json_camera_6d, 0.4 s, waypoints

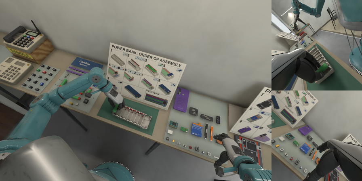R 351 261 579, -5 51 86, 33 -80 50, 96, tips 15 -12 123, 21 106 124, 4 106 125. L -111 93 762, -8 58 81, -92 -36 16, 13, tips 16 -32 124, 21 -60 125, 4 -60 126. Base. Camera 1620, 5 -52 -86
{"right": {"position": [0.351, 0.261, 0.579], "rotation": [-0.943, -0.306, 0.132, 0.330, -0.801, 0.500], "gripper": 0.096, "thumb": [0.015, -0.012, 0.123], "index": [0.021, 0.106, 0.124], "middle": [0.004, 0.106, 0.125]}, "left": {"position": [-0.111, 0.093, 0.762], "rotation": [-0.383, 0.732, -0.563, -0.920, -0.355, 0.163], "gripper": 0.013, "thumb": [0.016, -0.032, 0.124], "index": [0.021, -0.060, 0.125], "middle": [0.004, -0.060, 0.126]}, "base": [0.000, 0.000, 0.000]}

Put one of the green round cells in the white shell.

{"right": {"position": [0.351, 0.261, 0.579], "rotation": [-0.943, -0.306, 0.132, 0.330, -0.801, 0.500], "gripper": 0.096, "thumb": [0.015, -0.012, 0.123], "index": [0.021, 0.106, 0.124], "middle": [0.004, 0.106, 0.125]}, "left": {"position": [-0.109, 0.099, 0.773], "rotation": [-0.391, 0.735, -0.554, -0.917, -0.366, 0.161], "gripper": 0.000, "thumb": [0.016, -0.041, 0.122], "index": [0.021, -0.055, 0.124], "middle": [0.004, -0.056, 0.123]}, "base": [0.000, 0.000, 0.000]}
